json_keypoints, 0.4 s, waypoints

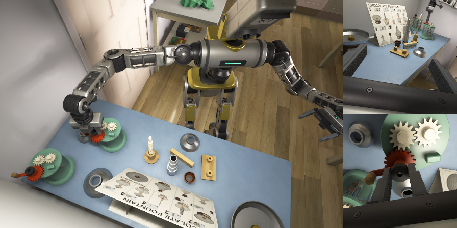R 345 -613 179, 0 0 -100, 3 100 0, 29. L 393 307 236, 27 -96 -7, -96 -26 -8, 110. Base. Camera 721 -334 926, -52 6 -85, 6 100 4
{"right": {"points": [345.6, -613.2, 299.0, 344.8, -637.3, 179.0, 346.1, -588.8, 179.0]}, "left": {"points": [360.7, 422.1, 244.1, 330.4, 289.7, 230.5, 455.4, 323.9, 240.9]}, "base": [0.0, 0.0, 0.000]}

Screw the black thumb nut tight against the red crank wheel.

{"right": {"points": [345.6, -613.3, 299.3, 344.2, -644.9, 179.3, 346.8, -581.4, 179.3]}}
